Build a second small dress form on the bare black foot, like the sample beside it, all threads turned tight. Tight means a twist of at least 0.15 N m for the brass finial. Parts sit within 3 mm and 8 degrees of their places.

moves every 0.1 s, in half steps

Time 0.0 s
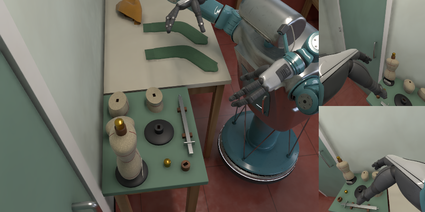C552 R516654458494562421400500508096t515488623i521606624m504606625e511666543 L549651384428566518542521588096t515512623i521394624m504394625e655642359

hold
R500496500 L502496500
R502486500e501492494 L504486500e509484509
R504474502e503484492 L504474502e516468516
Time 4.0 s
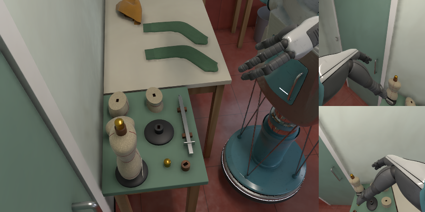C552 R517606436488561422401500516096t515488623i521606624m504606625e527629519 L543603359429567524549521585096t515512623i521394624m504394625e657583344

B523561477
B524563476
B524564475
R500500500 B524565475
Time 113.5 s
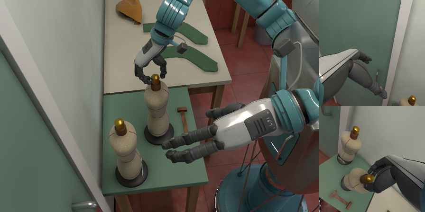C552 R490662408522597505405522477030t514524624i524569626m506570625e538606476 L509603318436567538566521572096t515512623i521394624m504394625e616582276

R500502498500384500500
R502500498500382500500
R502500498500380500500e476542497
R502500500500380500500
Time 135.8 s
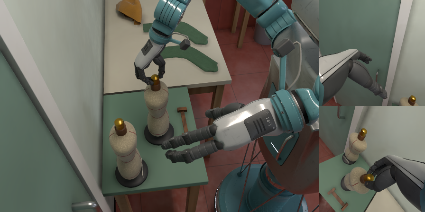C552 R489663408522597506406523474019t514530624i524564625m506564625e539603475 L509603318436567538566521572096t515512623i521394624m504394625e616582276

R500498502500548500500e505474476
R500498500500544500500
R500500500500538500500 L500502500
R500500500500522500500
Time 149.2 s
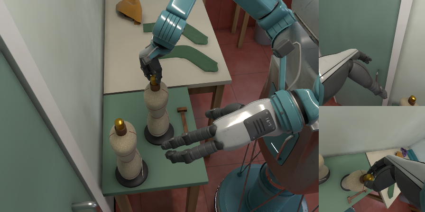C552 R489663408515597483436522574018t518529624i524564625m505562625e536598459 L509603318436567538566521572096t515512623i521394624m504394625e616582276

R500498500500452500500
R500498498500472500500t504524491i497484495m501492496
R500498500500490500500
Rt499523492i498484495
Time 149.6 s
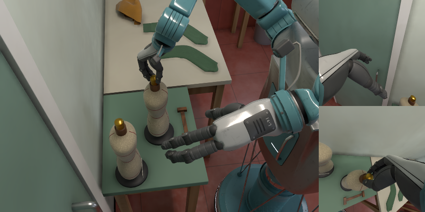C552 R489663408517598486424522561018t521530624i523565626m506561625e536598462 L509603318436567538566521572096t515512623i521394624m504394625e616582276

hold
Rt498521493m500493497
hold
hold
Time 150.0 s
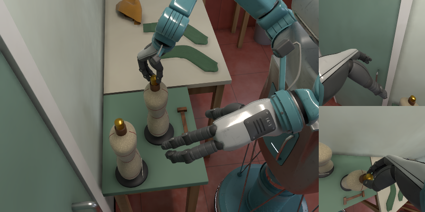C552 R489663408517598486424522562018t519530624i525564626m506562625e536598462 L509603318436567538566521572096t515512623i521394624m504394625e616582276

Rt499521493i497486495m500493497
hold
R500498498498494500500t498520493m500494497
R500498498498484500500
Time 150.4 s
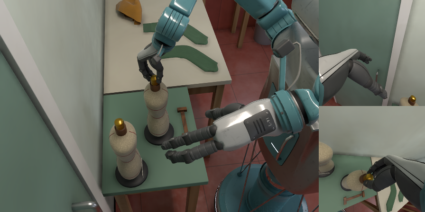C552 R489663408518597486423523559019t518529624i524564626m506562625e536599463 L509603318436567538566521572096t515512623i521394624m504394625e616582276

R500498500498482500500t499521492m500493497
Rt499523492i498485495m500492497
hold
Rt498524491
hold
Rt498518494i497488496m500494497
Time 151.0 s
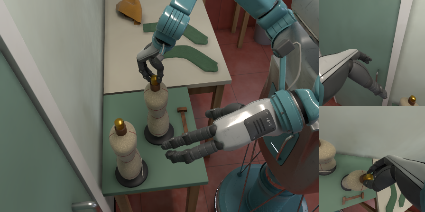C552 R489663408519597487419523555018t519530624i525564626m506562625e536599464 L509603318436567538566521572096t515512623i521394624m504394625e616582276

R500498500500496500500t499506498i499496499m500498499
R500498500500490500500t500499500i500501500m500501500
R500498498500470498500t500499500m500502500
R500500498500446498500t500498500i500501500m500502500e505512529
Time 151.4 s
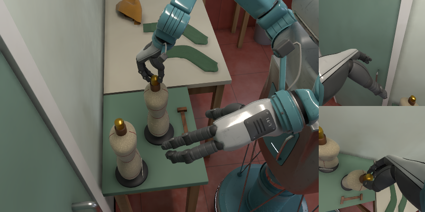C552 R489662408521597490412523542023t519527624i525566626m505564625e537600466 L509603318436567538566521572096t515512623i521394624m504394625e616582276

R500502498500420500500t500498500i500502500m500502500
R498500498500406500500t499496500i500505500m500505500
R500500500500418500500t498497500i500504500m501506500e504528539
R500500500500440500500t497498500m501504500
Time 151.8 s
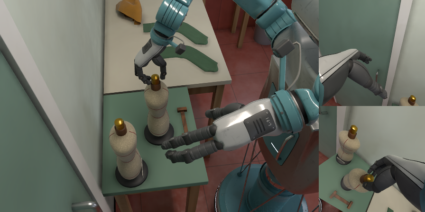C552 R489663408523597503404523487031t518524624i525570626m506569625e537605474 L509603318436567538566521572096t515512623i521394624m504394625e616582276

R500500500500466500500
Rt498500500i499500499
hold
hold
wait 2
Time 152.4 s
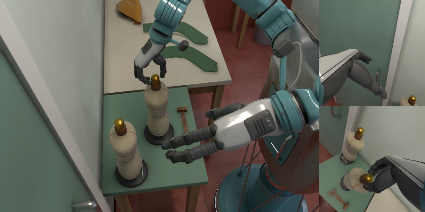C552 R489663408522597505405523477031t515524624i524570625m506570625e537607476 L509603318436567538566521572096t515512623i521394624m504394625e616582276

hold
R502502498
hold
R500502500
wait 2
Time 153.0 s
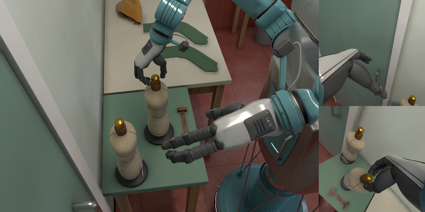C552 R489663408522597506405523477031t515524624i524570625m506570625e537607476 L509603318436567538566521572096t515512623i521394624m504394625e616582276

hold
R500500500500502500500t500505500i500496500m500495500
R500500500500506500500i500490500
R500500500500508500500m500495500
R500500500500508500500t500504500i500499500m500495500
